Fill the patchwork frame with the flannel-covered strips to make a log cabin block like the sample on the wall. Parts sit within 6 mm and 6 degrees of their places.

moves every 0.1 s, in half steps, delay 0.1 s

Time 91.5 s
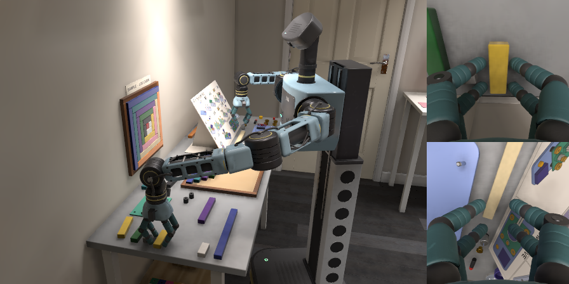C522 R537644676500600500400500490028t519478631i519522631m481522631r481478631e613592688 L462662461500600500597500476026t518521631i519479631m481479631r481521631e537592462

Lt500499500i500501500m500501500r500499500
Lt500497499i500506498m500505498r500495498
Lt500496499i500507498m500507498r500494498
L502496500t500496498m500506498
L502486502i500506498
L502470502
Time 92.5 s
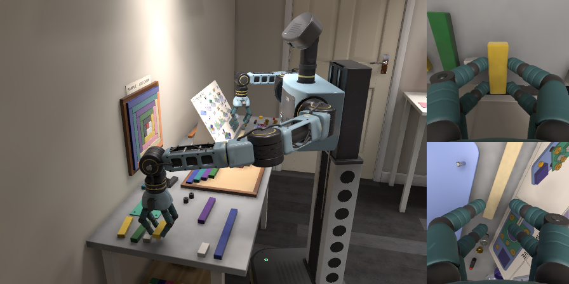C522 R537644676500600500400500490028t519478631i519522631m481522631r481478631e613592688 L462652462500600500597500475020t518518630i519482631m481482631r481518631e538588461

L551468595503538508500e539480465
L561486620506548509500
L569496634508554509500
L572500640508556509500
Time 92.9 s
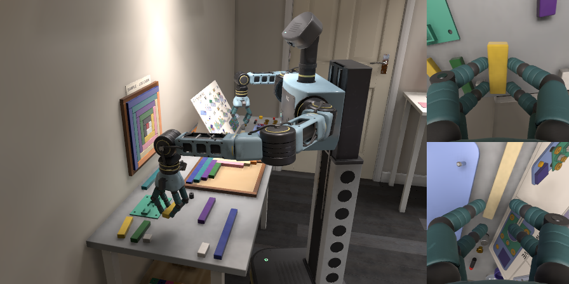C522 R537644676500600500400500490028t519478631i519522631m481522631r481478631e613591688 L470646479494600502588506453020t518518630i519482631m481482631r481518631e545585455

L573500642510556509500
L571500644512556508500
L571500642513556506500e493500505
L573500642513556506500e482498513
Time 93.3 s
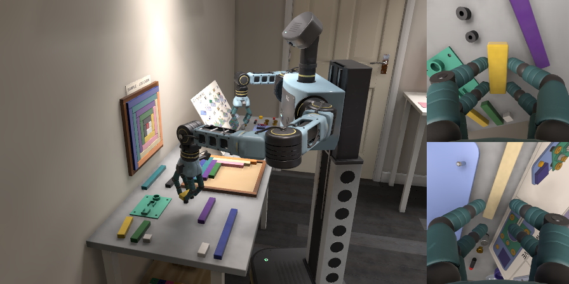C522 R537644676500600500400500490028t519478631i519522631m481522631r481478631e613591688 L482646503490599509568513427020t518518630i519482631m481482631r481518631e548585452

L573500642513558506500e473498521
L573502642513558504500
L571502642513558504500
L571500642515556504500
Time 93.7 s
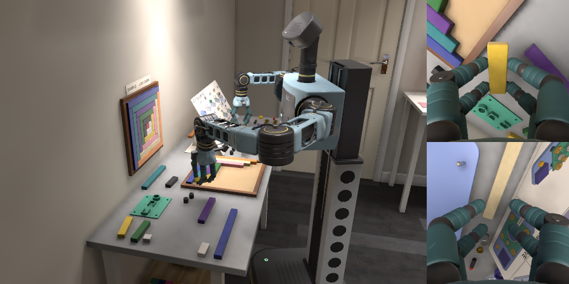C522 R537644676500600500400500490028t519478631i519522631m481522631r481478631e613591688 L494646528491598518539520410020t518518630i519482631m481482631r481518631e544585455

L571500642514556502500
L571500642516558499500e442508565
L571500642516558499500e440508577
L570502638516556499500e443514585
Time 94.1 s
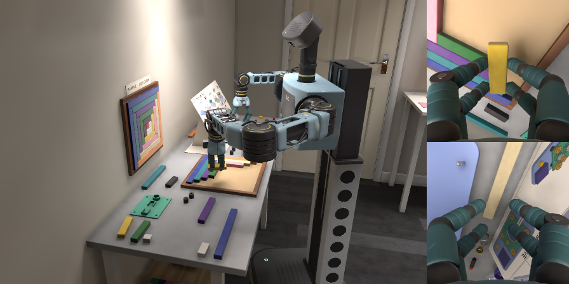C522 R537644676500600500400500490028t519478631i519522631m481522631r481478631e613591688 L505646553498596527507528404020t518518630i519482631m481482631r481518631e535587465

L564504625514550498500e450516586
L553510607512542498500
L537526573510530498500
L523542541
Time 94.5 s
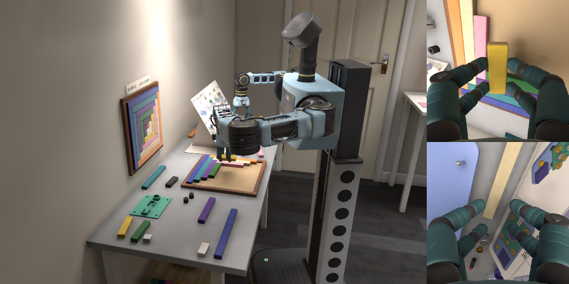C522 R537644676500600500400500490028t519478631i519522631m481522631r481478631e613591688 L515647574508594533480534408020t518518630i519482631m481482631r481518631e525589479

L511538516
L505526503502502500500
L504512499
hold
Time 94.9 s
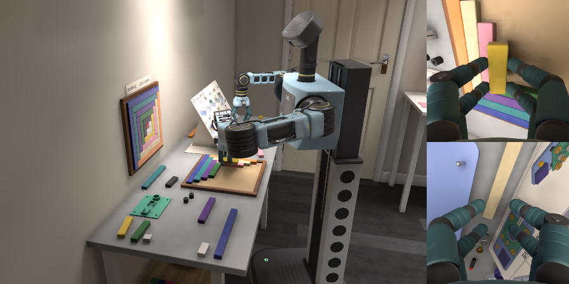C522 R537644676500600500400500490028t519478631i519522631m481522631r481478631e613591688 L517653578510593535476536410020t518518630i519482631m481482631r481518631e524593484

hold
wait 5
L501498496
hold
hold
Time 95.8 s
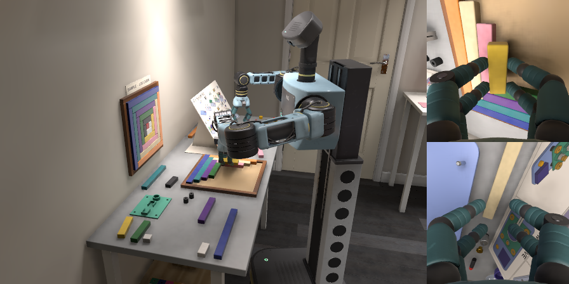C522 R537644676500600500400500490028t519478631i519522631m481522631r481478631e613591688 L517653578510593535476536410020t518518630i519482631m481482631r481518631e524593483

hold
L500504500500502502500
L500510500
L500520500
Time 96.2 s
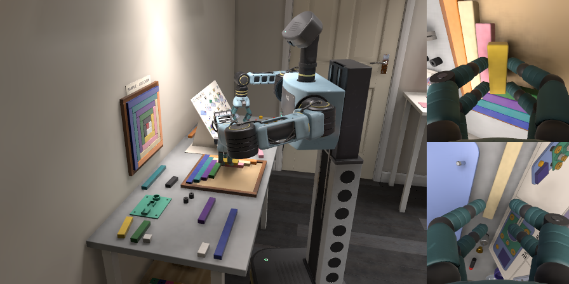C522 R537644676500600500400500490028t519478631i519522631m481522631r481478631e613591688 L517654578509593535475536410020t518518630i519482631m481482631r481518631e524593483

L498528500t500497500i500506498r500494498
L496526501
L494518503
L496508503
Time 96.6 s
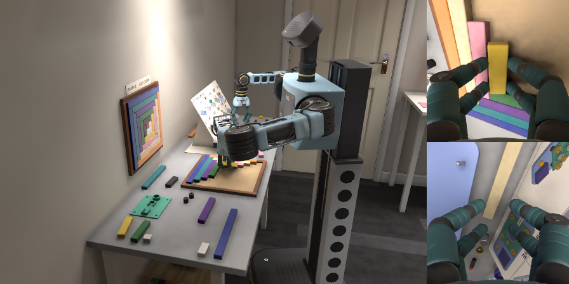C522 R537644676500600500400500490028t519478631i519522631m481522631r481478631e613591688 L516658578509593535475536410020t518518631i519482631m481482631r481518631e524595484

hold
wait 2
Lt500498499i500503499m500503499r500497499
Lt500501500i500501500m500499500r500501500
Lt500502500i500498500m500498500r500502500
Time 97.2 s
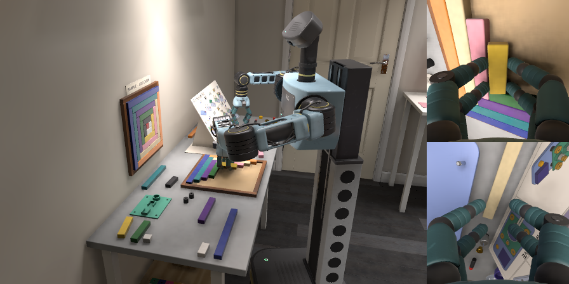C522 R537644676500600500400500490028t519478631i519522631m481522631r481478631e613591688 L516659578509593535475536410020t518518631i519482631m481482631r481519631e524596485

Lt500504500i500496500m500496500r500503500
Lm500497500
Li500498500
L502500502
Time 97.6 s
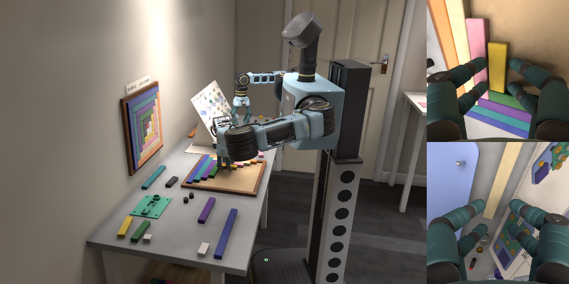C522 R537644676500600500400500490028t519478631i519522631m481522631r481478631e613591688 L516659578509593535475536410027t518522631i519479631m481479631r481521631e524596485

L503500504t500501500
L505500507
L505500507
L505498505
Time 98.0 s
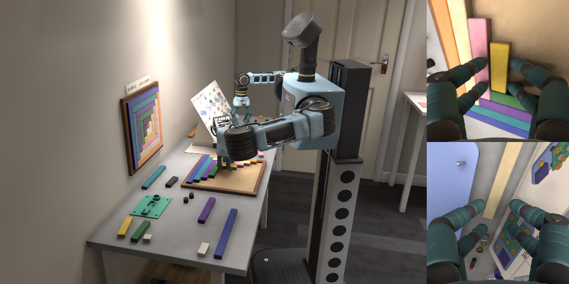C522 R537644676500600500400500490028t519478631i519522631m481522631r481478631e613591688 L516659579509593535475536410028t518522631i519478631m481478631r481522631e524596485

L502494500
L499478496
L499450494
L490438491498492500500
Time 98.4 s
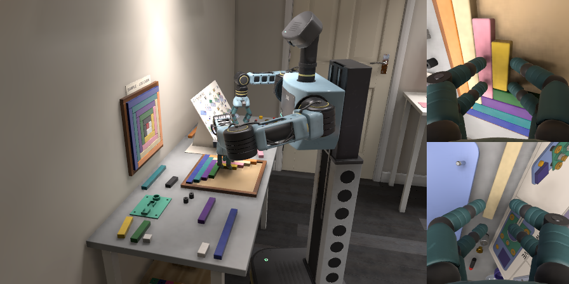C522 R537644676500600500400500490028t519478631i519522631m481522631r481478631e613591688 L516657580509593535475536410028t518523631i519478631m481478631r481522631e523595486

L477444484494480501500e499464494
L453464473490462502500e500462490
L429482461486444502500
L411494454484430501500i500499500
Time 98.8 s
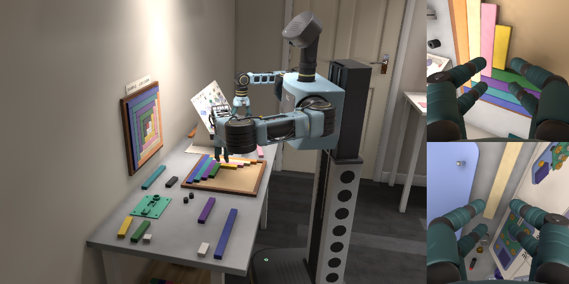C522 R537644676500600500400500490028t519478631i519522631m481522631r481478631e613591688 L511648577504595532488532406028t518523631i519478631m481478631r481522631e523590484

L402498450482424499500
L400498448481420497500
L398498446481420495500
L398498446481420493500
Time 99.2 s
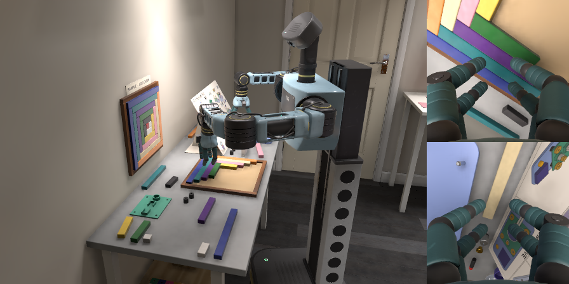C522 R537644676500600500400500490028t519478631i519522631m481522631r481478631e613591688 L493648568493598521532522408029t518523631i519478631m481478631r481522631e523586484

L398498448482420491500e487488541
L398500448484420489500e487492545
L396500449486420488500e487494555
L404504449488426488500
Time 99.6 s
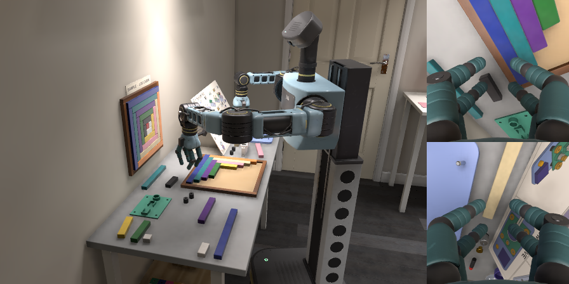C522 R537644676500600500400500490028t519478631i519522631m481522631r481478631e613591688 L475648558494600507573509432029t518523631i519477631m481478631r481522631e521585490

L417508455490436490500
L440522468495452493500
L466542479497472496500
L484548491498488498500
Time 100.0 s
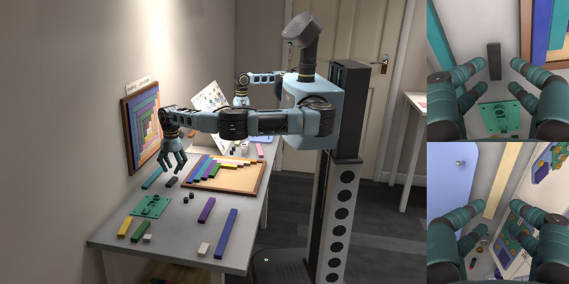C522 R537644676500600500400500490028t519478631i519522631m481522631r481478631e613591688 L461650551500600500593500462029t518523631i519477631m481478631r481522631e519586500

L495536497498496500500
L500518500
hold
L504502497
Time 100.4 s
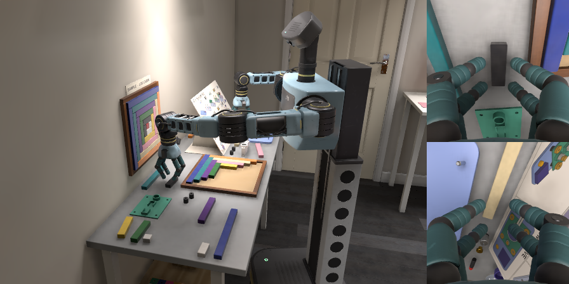C522 R537644676500600500400500490028t519478631i519522631m481522631r481478631e613591688 L460656551500600499594499466029t518523631i519477631m481478631r481522631e519590503

hold
hold
hold
L502510498
L502520498
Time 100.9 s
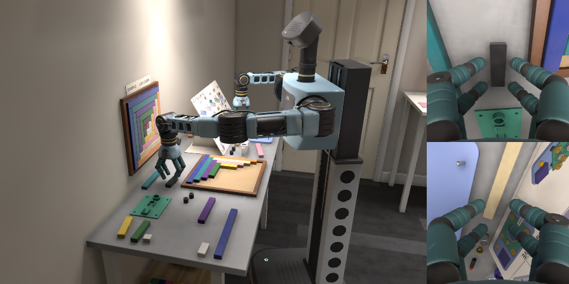C522 R537644676500600500400500490028t519478631i519522631m481522631r481478631e613591688 L460656550500600499594500465029t518523631i519477631m481478631r481522631e519590503

L502528498
L504530499
L504522499
hold
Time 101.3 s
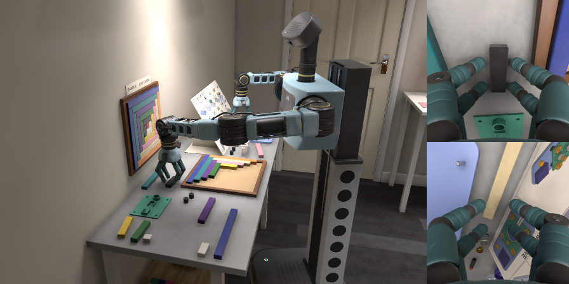C522 R537644676500600500400500490028t519478631i519522631m481522631r481478631e613591688 L460661550500600499594500465029t518523631i519477631m481478631r481522631e519592504

hold
hold
Lt500495500i500505500m500504500r500496500
hold
Lt500495500i500505500m500504500r500496500
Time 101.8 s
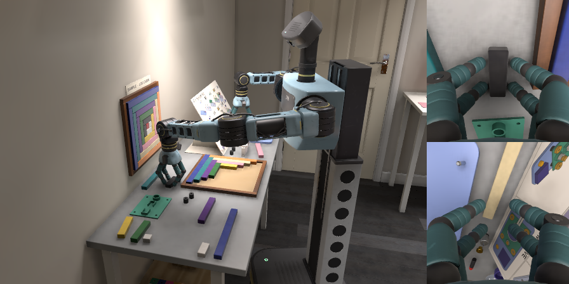C522 R537644676500600500400500490028t519478631i519522631m481522631r481478631e613591688 L460662551500600499594500465027t518522631i519478631m481479631r481521631e519593504

Lt500496500i500505500m500504500r500496500
Lt500498499i500504499m500504499r500496499
Lt500496498i500507497m500506498r500494498
L502496498
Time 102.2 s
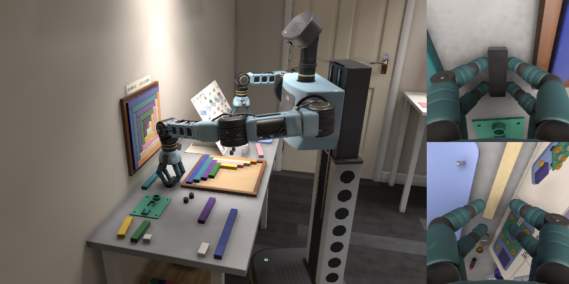C522 R537644676500600500400500490028t519478631i519522631m481522631r481478631e613591688 L460662551500600499594500465020t518518631i519482631m481482631r481518631e519593504

L502486498i500506498
L502470498
L506442499
L512418502502498502500e499456480
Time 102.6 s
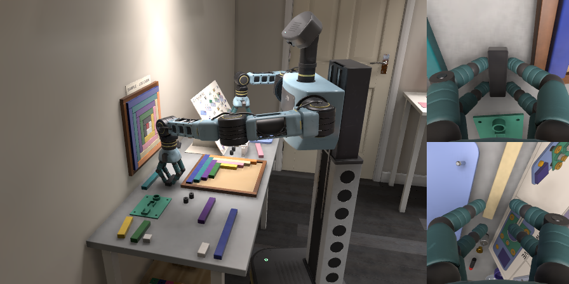C522 R537644676500600500400500490028t519478631i519522631m481522631r481478631e613591688 L460659550500600499594500465020t518518631i519482631m481482631r481518631e519592503

L536422510503498508500e505452457
L568442519504496513500e510458438
L607470531507496519500e517466422
L635486540510494525500e520474426
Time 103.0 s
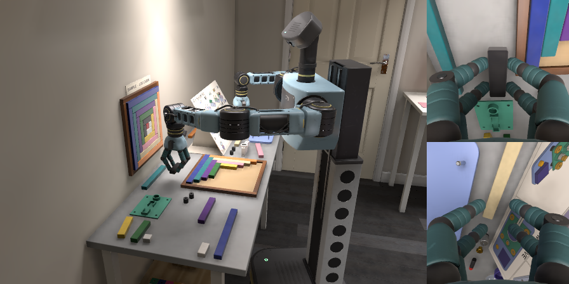C522 R537644676500600500400500490028t519478631i519522631m481522631r481478631e613591688 L467647553494600501594506467020t518518630i519482631m481482631r481518631e520585496

L650496546511494527500
L656500547511492527500
L652502547511492527500
L643504543508494525500
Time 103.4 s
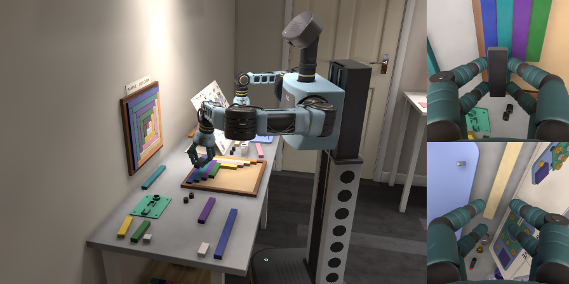C522 R537644676500600500400500490028t519478631i519522631m481522631r481478631e613591688 L491646561477597506593524471020t518518630i519482631m481482631r481518631e523580485

L613516534507496519500e492500526
L581528525506496513500e491506528
L545538513
L521540505
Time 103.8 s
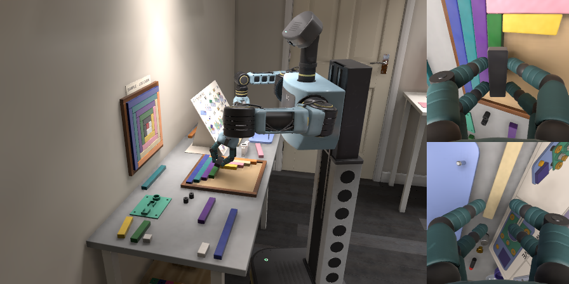C522 R537644676500600500400500490028t519478631i519522631m481522631r481478631e613591688 L509649567465593509590536475020t518518630i519482631m481482631r481518631e522580488

L506528499
hold
hold
hold
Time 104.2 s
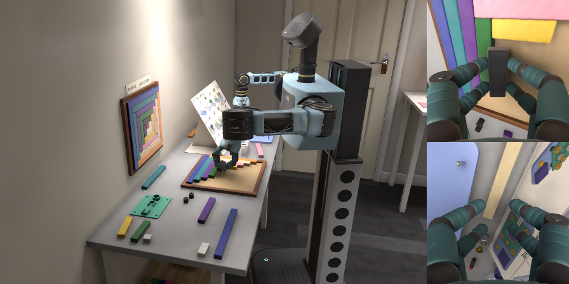C522 R537644676500600500400500490028t519478631i519522631m481522631r481478631e613591688 L511654568465593509590536476020t518518630i519482631m481482631r481518631e522583489

L502502500498502500500
L502508500
L502520500
L502526500498500500500
L501524504
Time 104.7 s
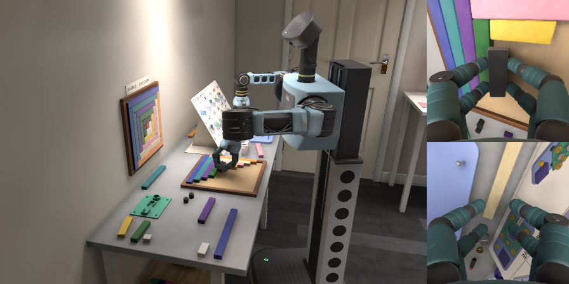C522 R537644676500600500400500490028t519478631i519522631m481522631r481478631e613591688 L511655568465593508590536475020t518518630i519482631m481482631r481518631e521583490

L499516506
L501508506
hold
hold
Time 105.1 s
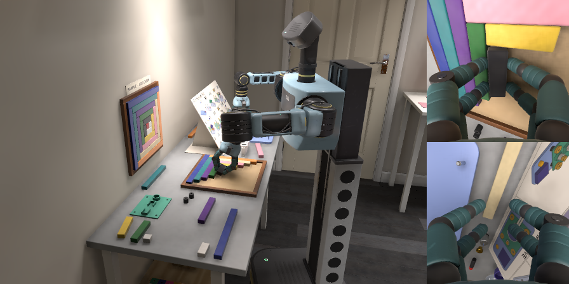C522 R537644676500600500400500490028t519478631i519522631m481522631r481478631e613591688 L510659569465593507590536475020t518518630i519482631m481482631r481518631e521585492

hold
R503498504 Lt500499500i500503499m500503499r500497499
R506498513 Lt500501500i500501500m500501500r500501500
R513498540 L498500500t500502500i500498500m500498500r500502500
R520498570 L494500501t500503500i500497500m500497500r500503500
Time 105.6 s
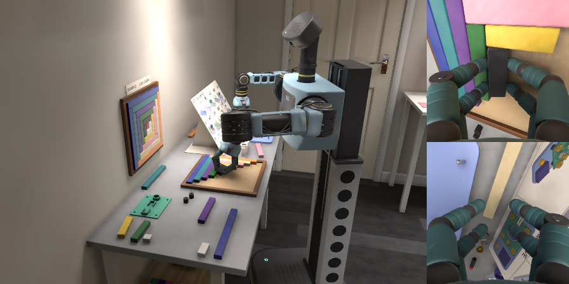C522 R537644677500600500400500490028t519478631i519522631m481522631r481478631e613591688 L511659569465593508590536475021t518518631i519481631m481482631r481519631e521585492

R525498601 L492500501
R531498621e518500489 L494500501t500501500
R535498632e513506492 L498496498i500499500m500499500
R537500636502502500500 L502488498m500499500
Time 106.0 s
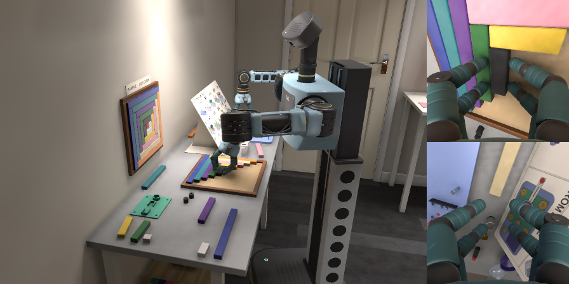C522 R541644693499600499400499490028t519478631i519522631m481522631r481478631e617591686 L509659570465593508590536475026t518521631i519479631m481479631r481521631e521586492

R537500636500508498500 L503464495
R537500636496518499500 L501442492500502500500
R536498638488536500500e463500520 L488440476498510498500
R533498636482552501500e446504527 L474454452495518497500t500501500i500499500
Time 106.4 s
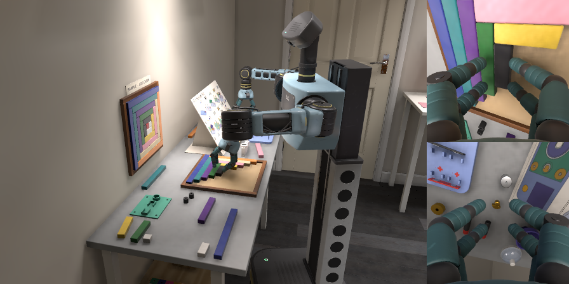C522 R547644717500600497400500494028t519478631i519522631m481522631r481478631e617590686 L509654569465593508590536474027t518521631i519478631m481478631r481522631e521583491

R525498624478564504500 L453474417491532495500r500501500e535476417
R507498602477570506500 L437488389487542494500e548478401
R470498564477572508500 L425496371485548494500
R428498530478572512500 L422498365483552495500
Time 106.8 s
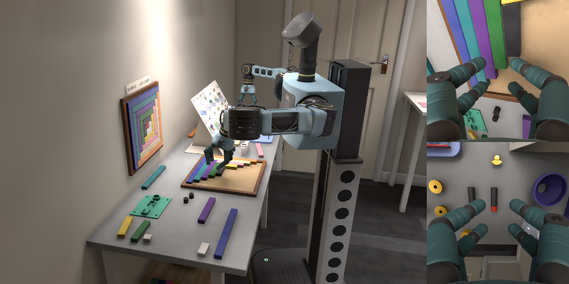C522 R551644739495599484404500529028t519478631i519522631m481522631r481478631e606591691 L502648557469595509585532458028t518522631i519478631m481478631r481522631e527578478

R393498506478572514500 L420500363483552497500
R373498493481572517500 L420500363482554499500
R364498487481574519500 L422500363482552501500
R364498485484574523500 L422500363480552501500e540498461
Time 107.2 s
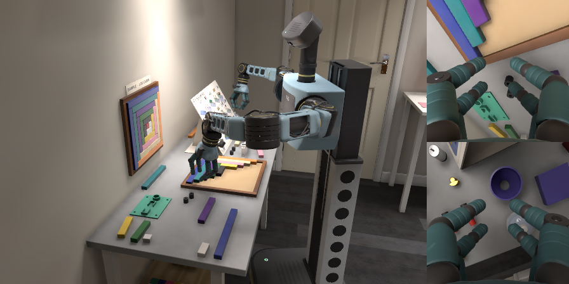C522 R535644742479595475425500566028t519478631i519522631m481522631r481478631e593591695 L488648534474596509568525431028t518522631i519478631m481478631r481522631e537579462

R363498483486574525500 L422500363480552503500
R363498483488570526500 L422500365480552503500
R365504482490564526500 L422500365481552505500
R375514483494554523500 L422500363481552507500
